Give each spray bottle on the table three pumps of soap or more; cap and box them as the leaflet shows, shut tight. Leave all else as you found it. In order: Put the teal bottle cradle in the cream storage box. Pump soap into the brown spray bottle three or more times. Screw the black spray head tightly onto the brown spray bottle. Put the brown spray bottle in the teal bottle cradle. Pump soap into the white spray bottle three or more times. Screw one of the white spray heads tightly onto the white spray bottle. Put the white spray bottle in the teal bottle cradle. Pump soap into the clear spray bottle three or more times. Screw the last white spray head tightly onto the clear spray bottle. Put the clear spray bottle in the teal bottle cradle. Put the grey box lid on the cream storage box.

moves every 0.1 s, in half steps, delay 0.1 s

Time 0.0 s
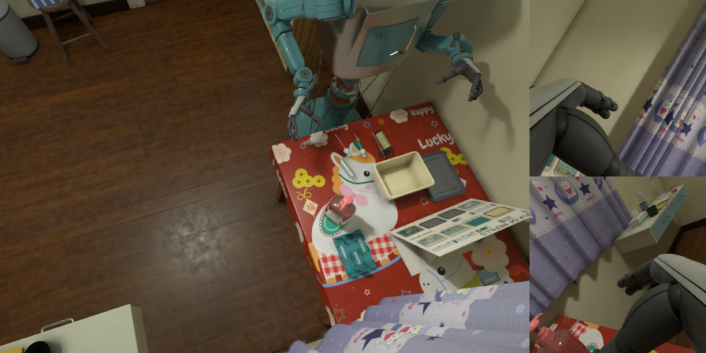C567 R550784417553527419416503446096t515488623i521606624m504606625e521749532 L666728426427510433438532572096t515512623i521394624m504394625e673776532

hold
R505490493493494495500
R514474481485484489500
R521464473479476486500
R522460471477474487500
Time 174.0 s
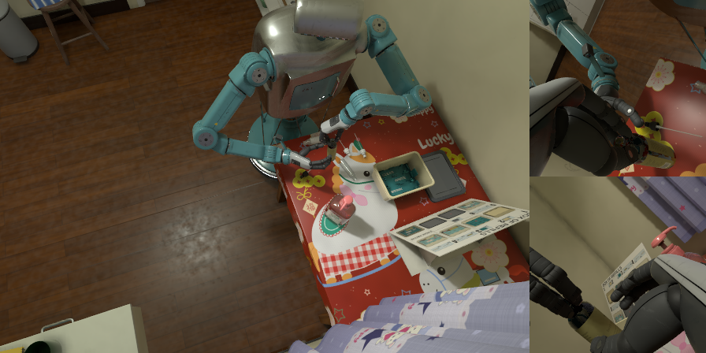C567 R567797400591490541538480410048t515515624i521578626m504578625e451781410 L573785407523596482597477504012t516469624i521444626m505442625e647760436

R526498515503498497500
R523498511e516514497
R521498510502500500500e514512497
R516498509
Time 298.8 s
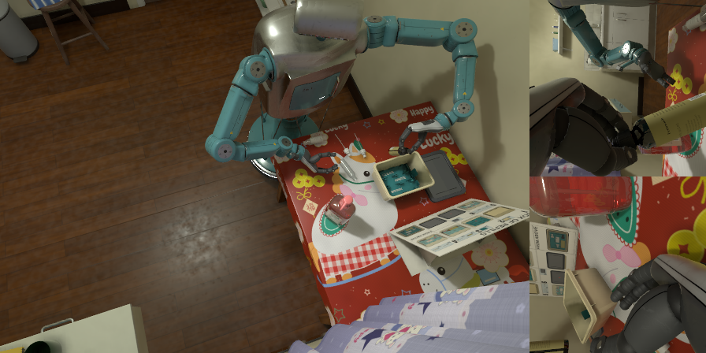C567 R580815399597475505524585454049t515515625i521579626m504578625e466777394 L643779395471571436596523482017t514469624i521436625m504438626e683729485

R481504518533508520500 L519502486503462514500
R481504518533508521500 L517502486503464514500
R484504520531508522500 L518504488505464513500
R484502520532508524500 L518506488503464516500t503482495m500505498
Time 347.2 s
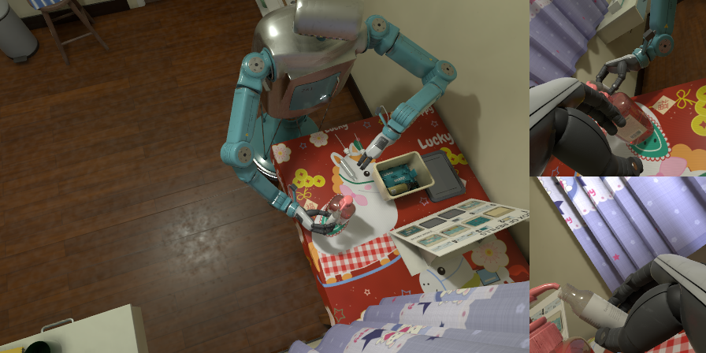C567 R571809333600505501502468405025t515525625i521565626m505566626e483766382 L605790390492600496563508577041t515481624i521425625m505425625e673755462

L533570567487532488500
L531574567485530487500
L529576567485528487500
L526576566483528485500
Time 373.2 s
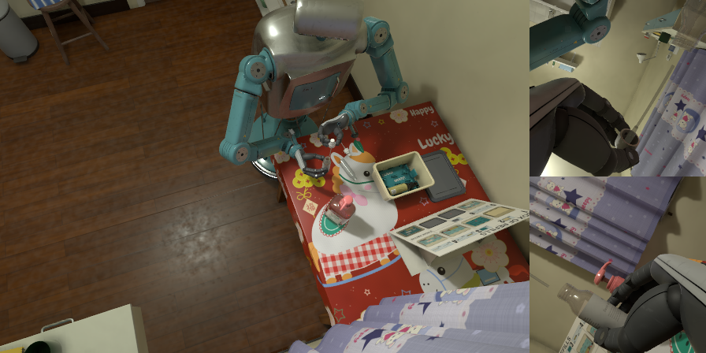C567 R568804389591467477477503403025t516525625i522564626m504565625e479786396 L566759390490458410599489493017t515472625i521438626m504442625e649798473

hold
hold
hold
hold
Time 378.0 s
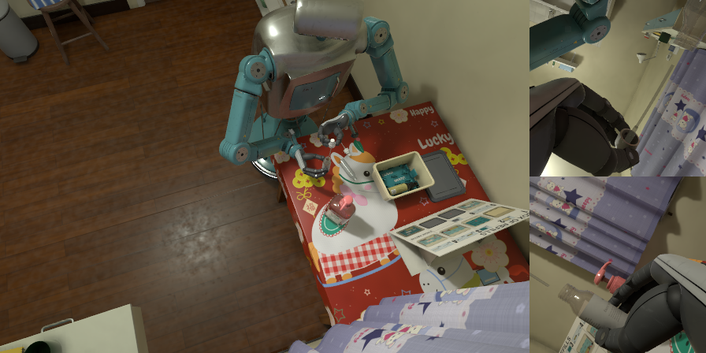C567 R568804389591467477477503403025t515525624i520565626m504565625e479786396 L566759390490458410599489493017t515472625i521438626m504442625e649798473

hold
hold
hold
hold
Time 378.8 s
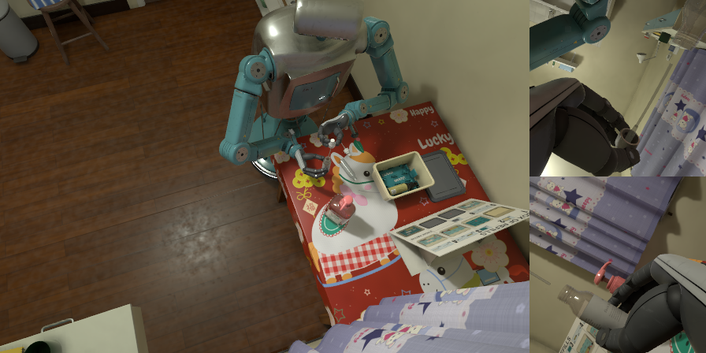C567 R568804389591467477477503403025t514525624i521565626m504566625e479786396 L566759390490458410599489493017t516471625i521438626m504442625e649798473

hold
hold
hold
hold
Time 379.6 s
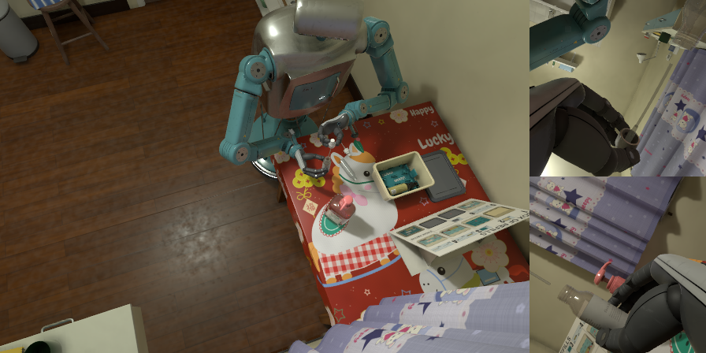C567 R568804389591467477477503403025t514525624i521565626m504566625e479786396 L566759390490458410599489493017t516471625i521438626m504442625e649798473

Lt500486496
hold
hold
hold
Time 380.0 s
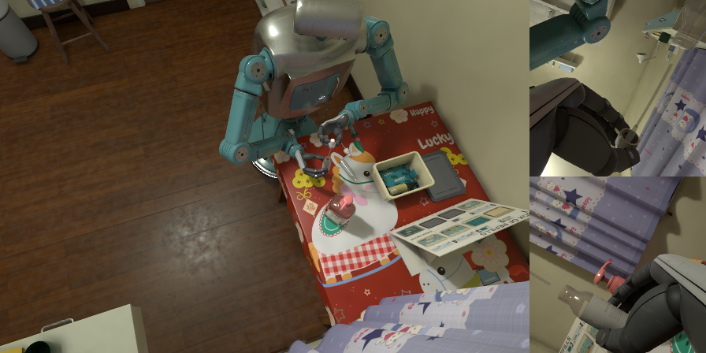C567 R568804389591467477477503403025t514525624i521565626m504566625e479786396 L566759390490458410599489493017t516471625i521438626m504442625e649798473

Rt503520495
hold
hold
hold
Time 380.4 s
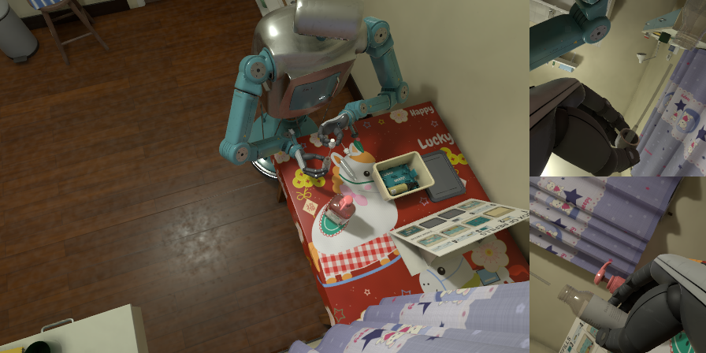C567 R568804389591467477477503403025t514525624i521565626m504566625e479786396 L566759390490458410599489493017t516471625i521438626m504442625e649798473

hold
hold
hold
hold
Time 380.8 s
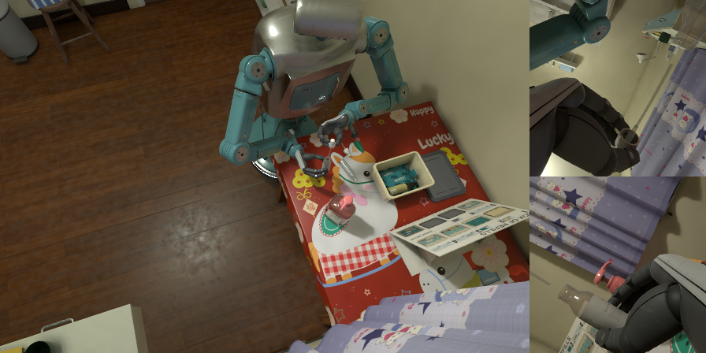C567 R568804389591467477477503403025t515525624i521565626m504566625e479786396 L566759390490458410599489493017t516471625i521438626m504442625e649798473

hold
hold
hold
hold
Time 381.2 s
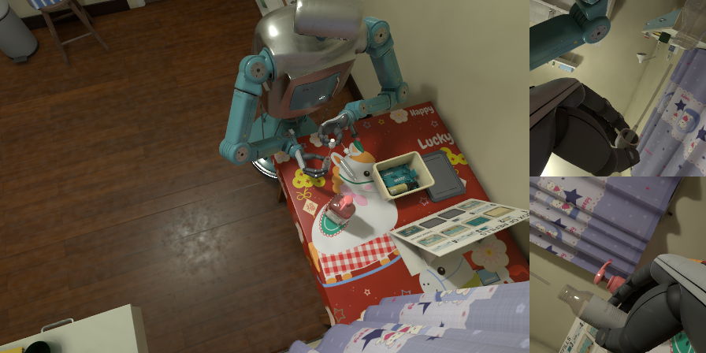C567 R568804389591467477477503403025t515525624i521565626m504566625e479786396 L566759390490458410599489493017t516471625i521438626m504442625e649798473

hold
hold
Lt499486496m501506497
hold
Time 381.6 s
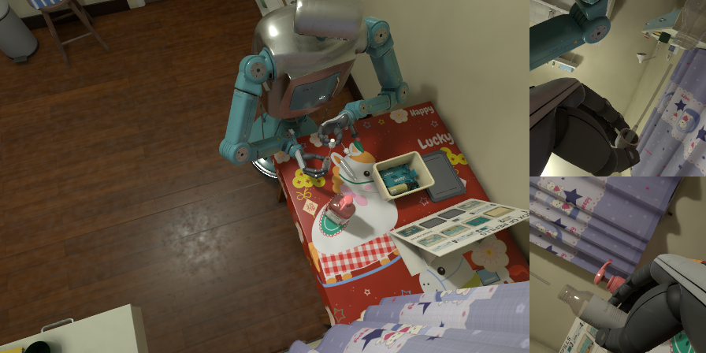C567 R568804389591467477477503403025t515525624i521565626m504566625e479786396 L566759390490458410599489493017t516471625i521438626m504442625e649798473

hold
hold
hold
hold
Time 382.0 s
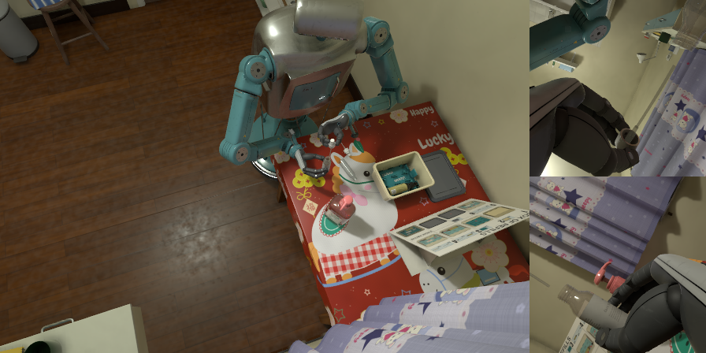C567 R568804389591467477477503403025t515525624i521565626m504566625e479786396 L566759390490458410599489493017t515471625i521438626m504441625e649798473

hold
hold
Lt501485495i499509497m500507497
hold
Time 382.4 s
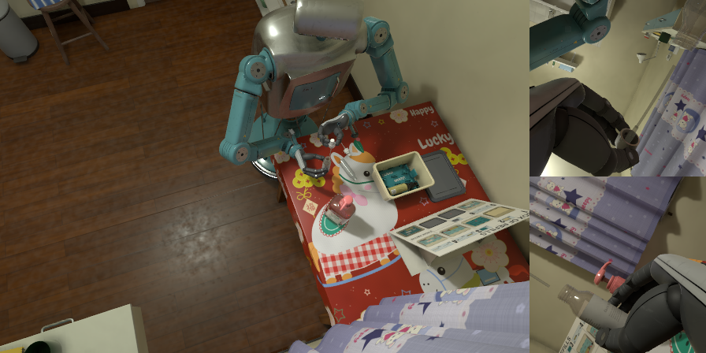C567 R568804389591467477477503403025t515525624i521565626m504566625e479786396 L566759390490458410599489493017t515471625i521438626m504441625e649798473

hold
hold
hold
hold
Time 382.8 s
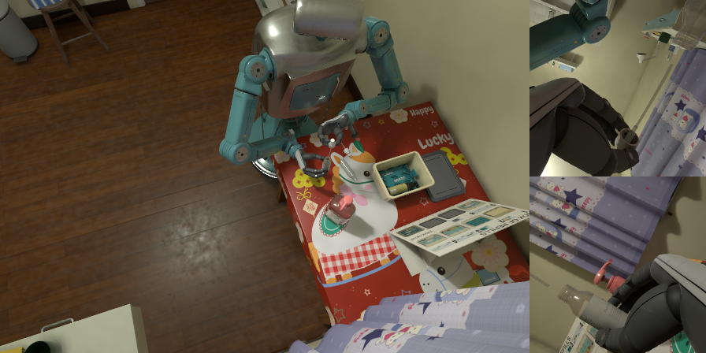C567 R568804389591467477477503403025t515525624i521565626m504566625e479786396 L566759390490458410599489493017t515471624i521438626m504442625e649798473

hold
hold
hold
hold
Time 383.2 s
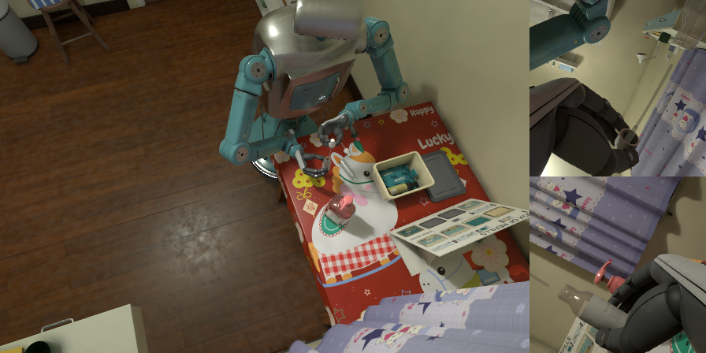C567 R568804389591467477477503403025t515525624i521565626m504566625e479786396 L566759390490458410599489493017t515471624i521438626m504442625e649798473

hold
hold
hold
hold
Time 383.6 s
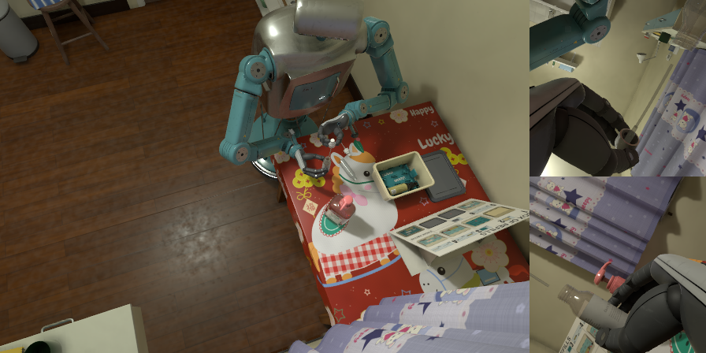C567 R568804389591467477477503403025t515525624i521565626m504566625e479786396 L566759390490458410599489493017t515471624i521438626m504442625e649798473

hold
hold
hold
hold
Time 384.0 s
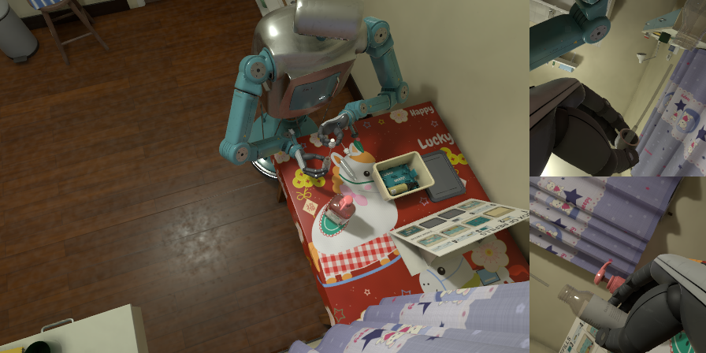C567 R568804389591467477477503403025t515525624i521565626m504566625e479786396 L566759390490458410599489493017t515471624i521438626m504442625e649798473

hold
hold
hold
Rt504521494
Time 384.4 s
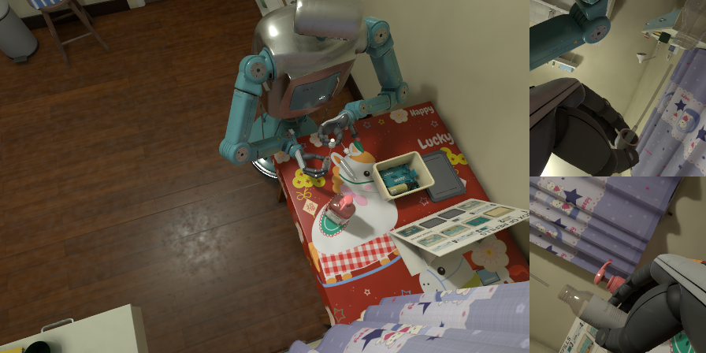C567 R568804389591467477477503403025t515525624i521565626m504566625e479786396 L566759390490458410599489493017t515471624i521438626m504442625e649798473

hold
hold
hold
L498514500498500498500
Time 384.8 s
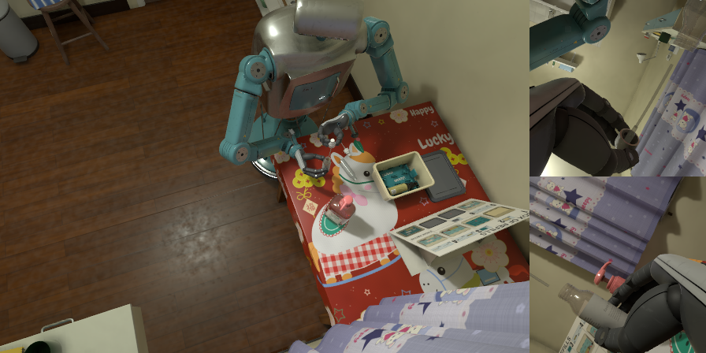C567 R568804389591467477477503403025t516525624i521565626m504565625e479786396 L566759390490458410599489493017t515471624i521438626m504442625e649798473

L497530503495500495500
L498538502
L502540500
Rt502520494 L504544499
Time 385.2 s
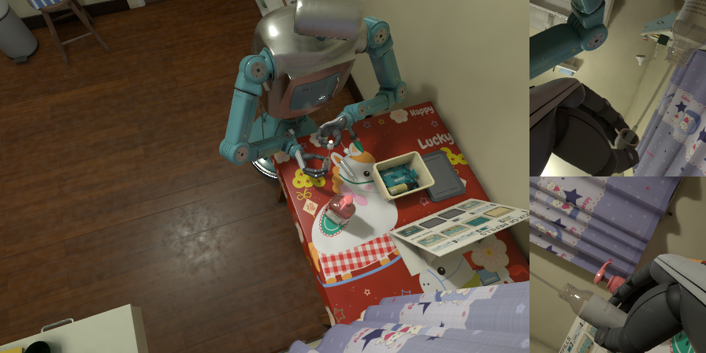C567 R568804389591467477477503403025t516525624i521565626m504565625e479786396 L565764391489456411599487494017t515471624i521438626m504442625e648800476

L506548499
L506550499
L506552499
L506552499
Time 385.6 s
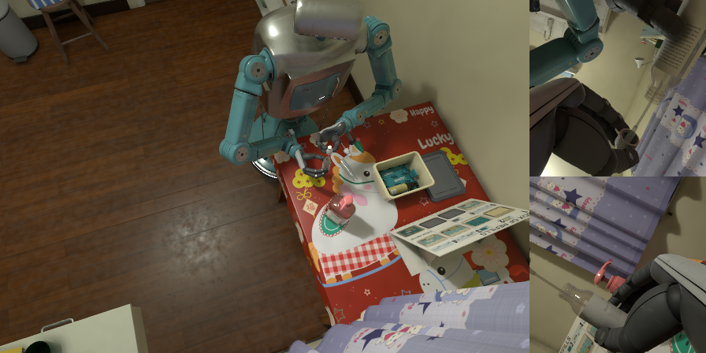C567 R568804389591467477477503403025t516525624i521565626m504565625e479786396 L566774391488456411599487494017t515471624i521438626m504442625e645803483

L504550501
L502532500
hold
hold
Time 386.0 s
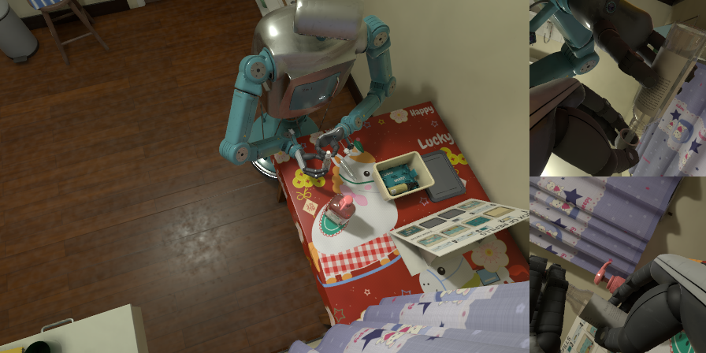C567 R568804389591467477477503403025t516525624i521565626m504565625e479786396 L567783391488456411599487494017t515471624i521438626m504442625e641806488

Rt501520494
hold
hold
hold
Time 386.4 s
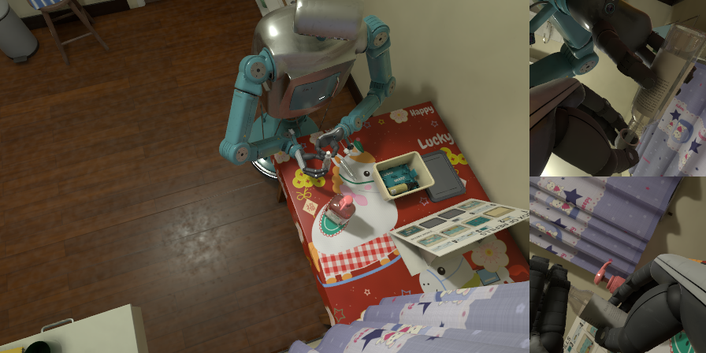C567 R568804389591467477477503403025t515525624i521565626m504565625e479786396 L567783390489456411599487494017t515471624i521438626m504442625e641806488

hold
hold
hold
hold
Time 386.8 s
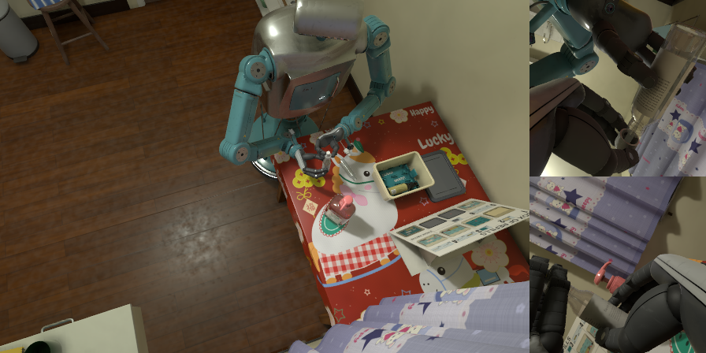C567 R568804389591467477477503403025t515525624i521565626m504566625e479786396 L567783390489456411599487494017t515471624i521438626m504442625e641806488

hold
hold
hold
hold
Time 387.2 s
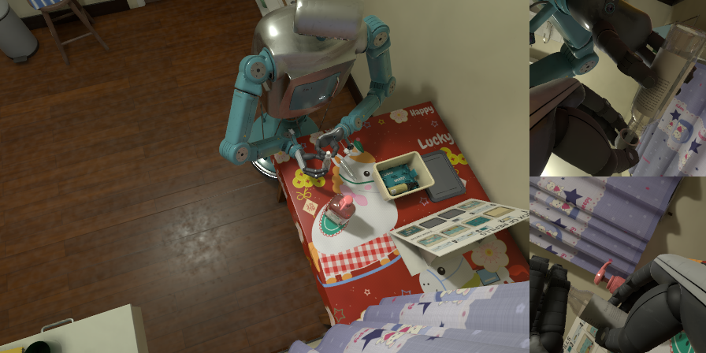C567 R568804389591467477477503403025t515525624i521565626m504566625e479787396 L567783390489456411599487494017t515471624i521438626m504442625e641806488

hold
hold
hold
hold
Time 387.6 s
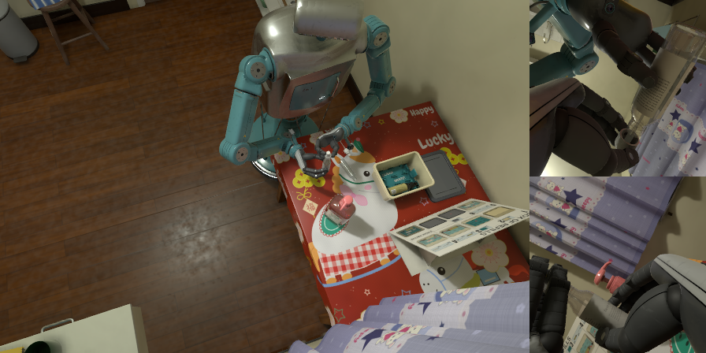C567 R568804389591467477477503403025t515525624i521565626m504566625e479787396 L567783390489456411599487494017t515471624i521438626m504442625e641806488

Lt502485496i500509497m500508496
hold
hold
hold
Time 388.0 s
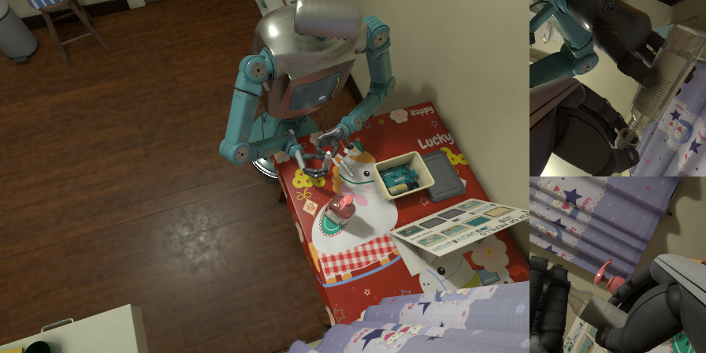C567 R568804389591467477477503403025t515525624i521565626m504566625e479786396 L567783390489456411599487494016t516472624i521438626m503442625e641806488

Lt500486497i500507498m501506498
hold
hold
hold
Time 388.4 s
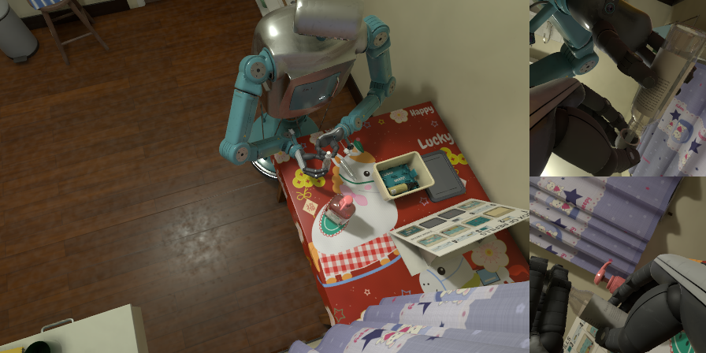C567 R568804389591467477477503403025t515525624i521565626m504566625e479786396 L567783390489456411599487494017t516472625i522438626m504443625e641806488

hold
hold
hold
hold
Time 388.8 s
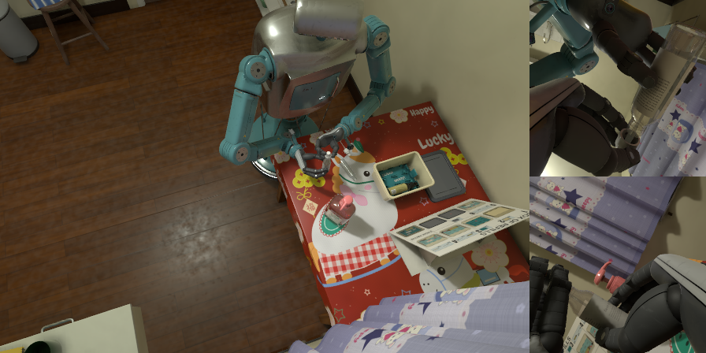C567 R568804389591467477477503403025t515525624i521565626m504566625e479786396 L567783390489456411599487494017t516472625i522438626m504442625e641806488

hold
hold
hold
hold
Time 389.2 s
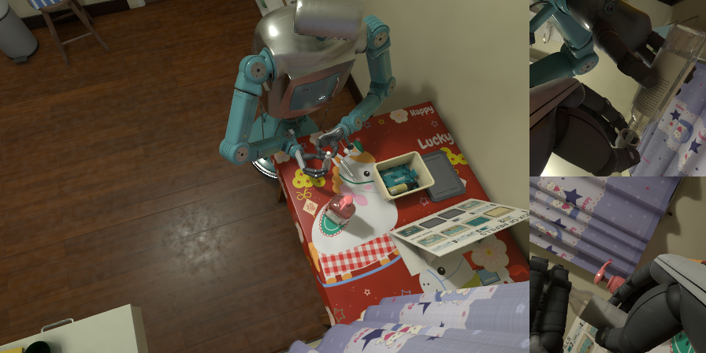C567 R568804389591467477477503403025t515525624i521565626m504566625e479786396 L567783390489456411599487494017t516472625i522438626m504442625e641806488

hold
hold
hold
hold
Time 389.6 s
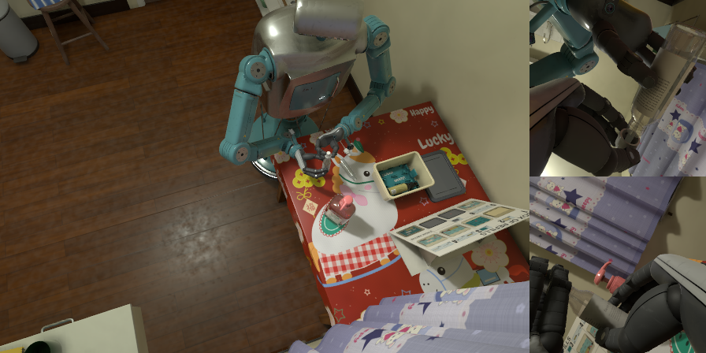C567 R568804389591467477477503403025t515525624i521565626m504566625e479786396 L567783390489456411599487494017t516472625i522438626m504442625e641806488

hold
hold
hold
hold
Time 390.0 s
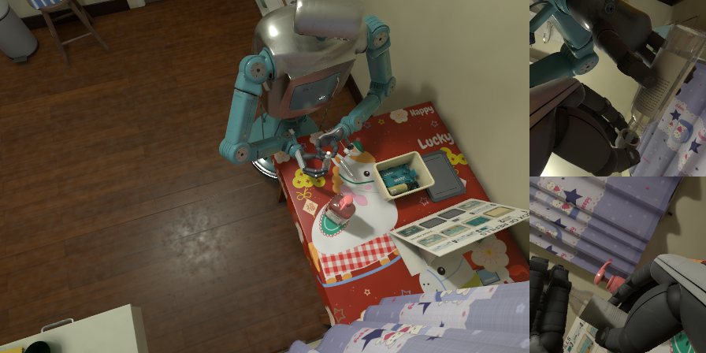C567 R568804389591467477477503403025t515525624i521565626m504566625e479786396 L567783390489456411599487494017t516472625i522438626m504442625e641806488

hold
hold
hold
hold
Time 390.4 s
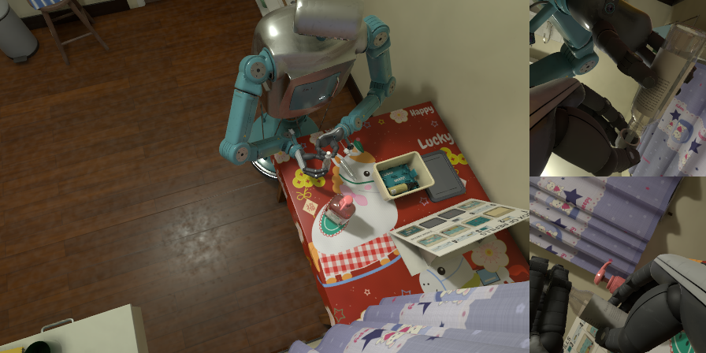C567 R568804389591467477477503403025t515525624i521565626m504566625e479786396 L567783390489456411599487494017t516472625i522438626m504442625e641806488

Lt499486496i499507498
hold
hold
hold
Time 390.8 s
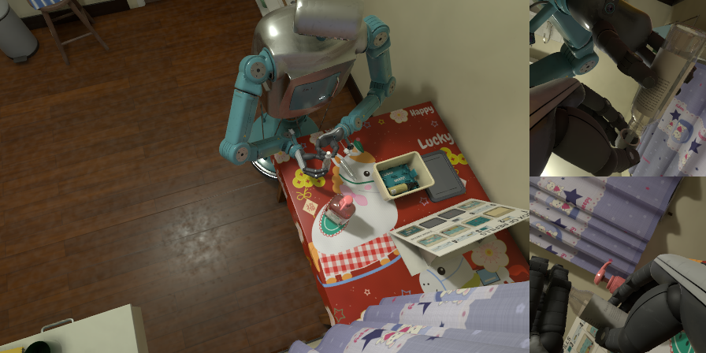C567 R568804389591467477477503403025t515525624i521565626m504566625e479786396 L567783390489456411599487494017t516472625i522438626m504442625e641806488

hold
hold
hold
hold
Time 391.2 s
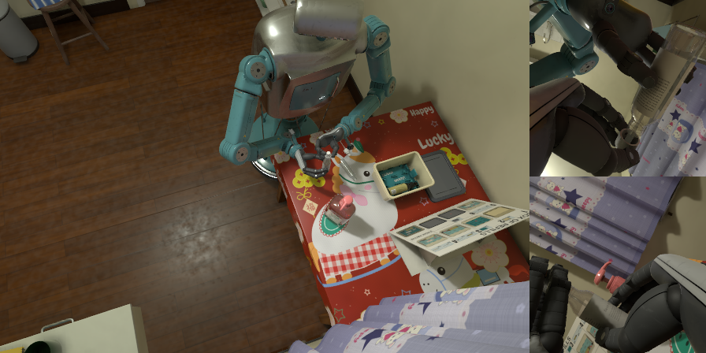C567 R568804389591467477477503403025t515525624i521565626m504566625e479786396 L567783390489456411599487494017t516472625i521438626m504442625e641806488

hold
hold
hold
hold
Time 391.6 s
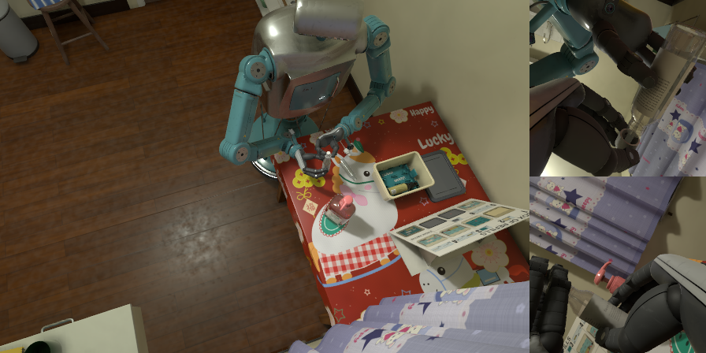C567 R568804389591467477477503403025t515525624i521565626m504566625e479786396 L567783390489456411599487494017t516472625i521438626m504442625e641806488

hold
Rt501520494i500487496
hold
hold
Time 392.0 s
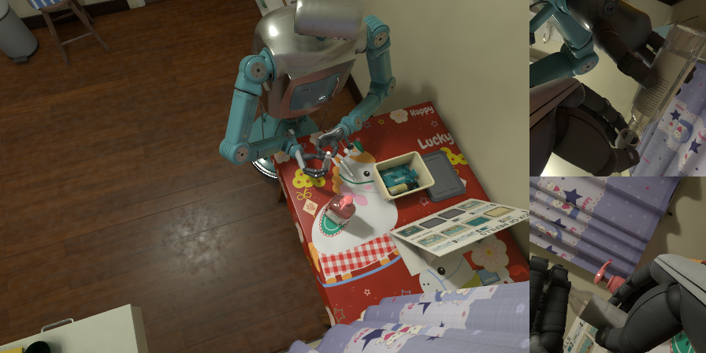C567 R568804389591467477477503403025t515525624i521565626m504566625e479786396 L567783390489456411599487494017t516472625i521438626m504442625e641806488

hold
hold
hold
hold
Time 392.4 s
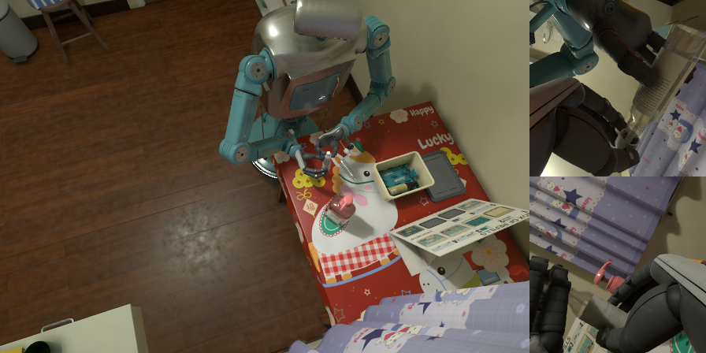C567 R568804389591467477477503403025t514525624i521565626m504566625e479786396 L567783390489456411599487494017t516472625i521438626m504442625e641806488

hold
hold
hold
hold
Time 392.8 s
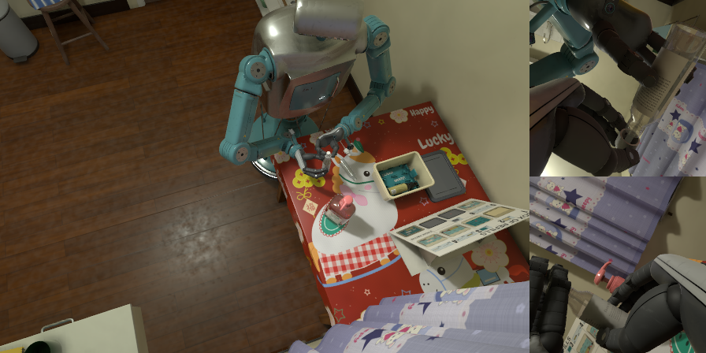C567 R568804389591467477477503403025t514525624i521565626m504566625e479786396 L567783390489456411599487494017t516472625i521438626m504442625e641806488

hold
hold
hold
hold
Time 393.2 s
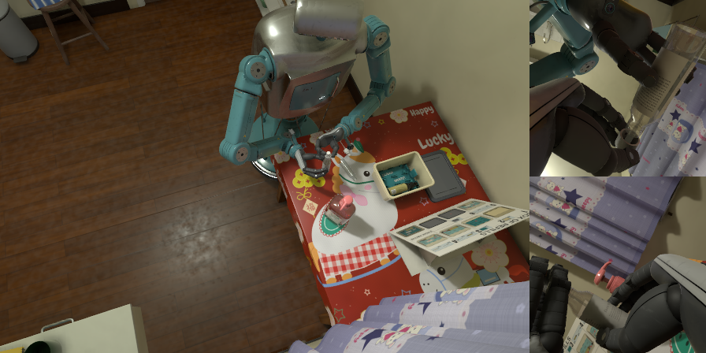C567 R568804389591467477477503403025t514525624i521565626m504566625e479786396 L567783390489456411599487494017t516472625i521438626m504442625e641806488

Rt503520495
hold
hold
hold
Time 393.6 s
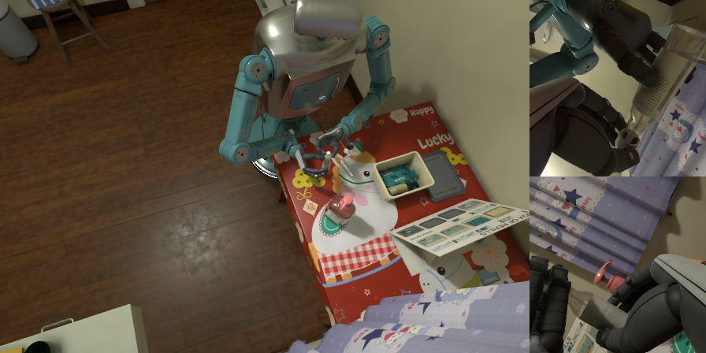C567 R568804389591467477477503403025t514525624i521565626m504566625e479786396 L567783390489456411599487494017t516472625i521438626m504442625e641806488

hold
hold
hold
hold
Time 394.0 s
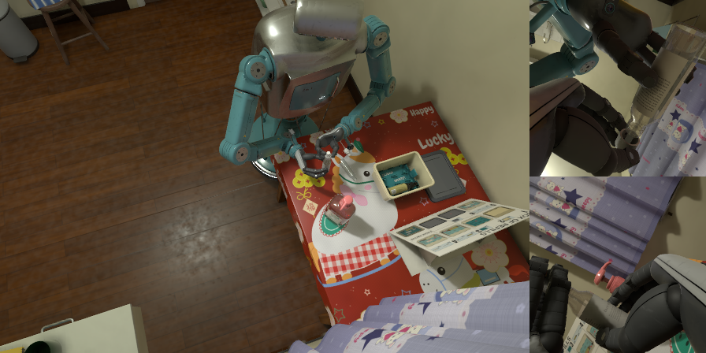C567 R568804389591467477477503403025t514525624i521565626m504566625e479786396 L567783390489456411599487494017t516472625i521438626m504442625e641806488

hold
hold
hold
hold
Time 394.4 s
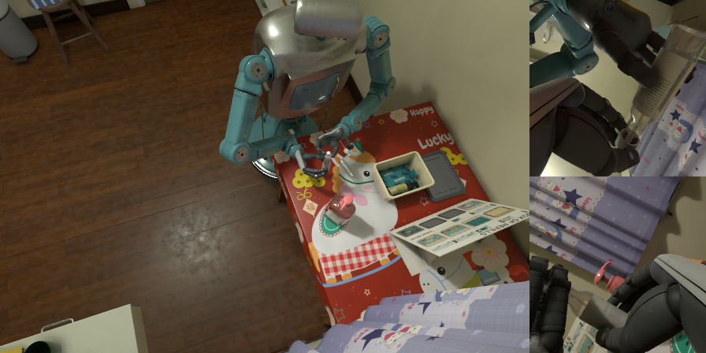C567 R568804389591467477477503403025t514525624i521565626m504566625e479786396 L567783390489456411599487494017t516472625i521438626m504442625e641806488

hold
hold
hold
Rt504520494
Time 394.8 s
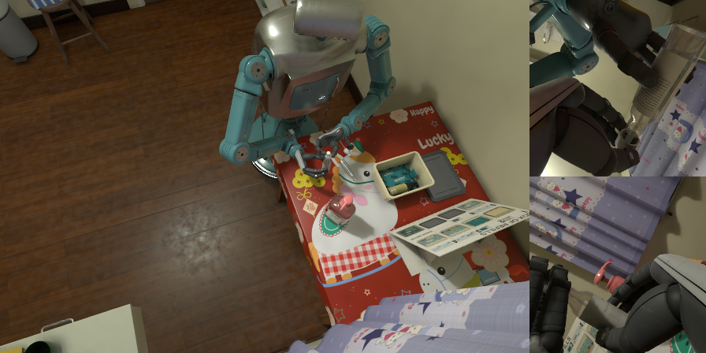C567 R568804389591467477477503403025t514525624i521565626m504566625e479786396 L567783390489456411599487494017t516472625i521438626m504442625e641806488

hold
hold
hold
hold
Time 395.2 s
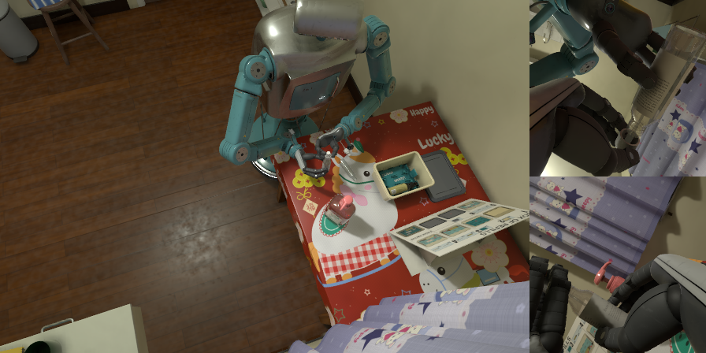C567 R568804389591467477477503403025t516525624i521565626m504566625e479786396 L567783390489456411599487494017t516472625i521438626m504442625e641806488

hold
hold
hold
hold
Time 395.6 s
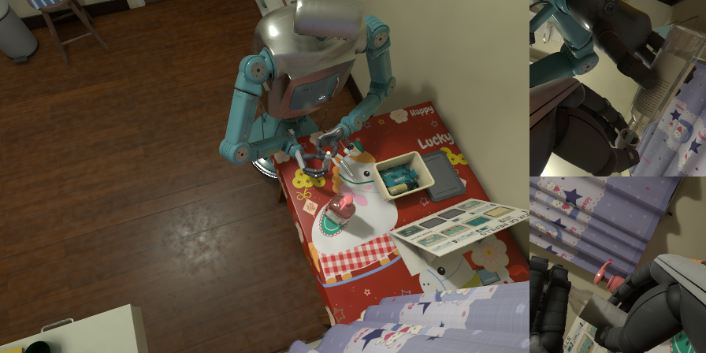C567 R568804389591467477477503403025t516525624i521565626m504566625e479786396 L567783390489456411599487494017t516472625i521438626m504442625e641806488

hold
hold
hold
hold
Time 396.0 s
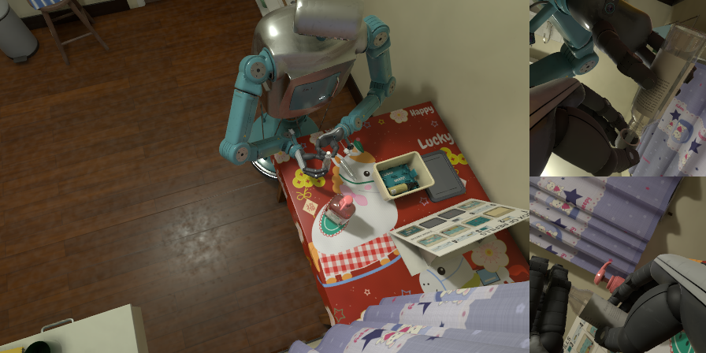C567 R568804389591467477477503403025t516525624i521565626m504566625e479786396 L567783390489456411599487494017t516472625i521438626m504442625e641806488

hold
hold
L502506500
Rt501520495 L504512499
